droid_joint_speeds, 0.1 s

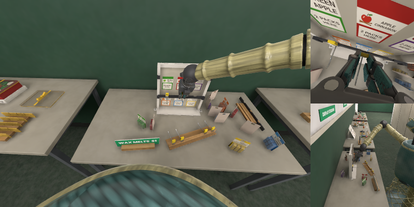R joints 122 5 57 104 -88 -44 67, 704 215 202, 36 21 -91, 51 -86 0, 19. Torso joints 566. Base. Head 33 45. Camera 119 45 697, 59 39 -71, 55 -84 0

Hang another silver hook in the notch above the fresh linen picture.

[0.00, -0.01, 0.00, -0.02, 0.01, 0.00, -0.01, 0.89, 0.000, 0.000, 0.000, 0.00, 0.00, 0.00]
